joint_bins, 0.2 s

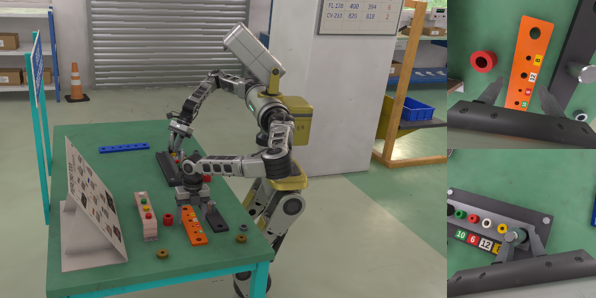R joints 87 66 -105 126 -115 49 27, 422 -183 59, 39 32 -86, 65 -76 0, 29. L joints 89 76 -104 111 -96 76 -44, 377 355 32, 0 0 -100, -99 -17 0, 72. Torso joints 417. Base. Camera 505 1632 861, -16 -90 -40, -99 15 6

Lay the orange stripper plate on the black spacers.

128 127 128 128 128 130 128 0 123 126 126 126 125 122 129 168 128 128 128 128
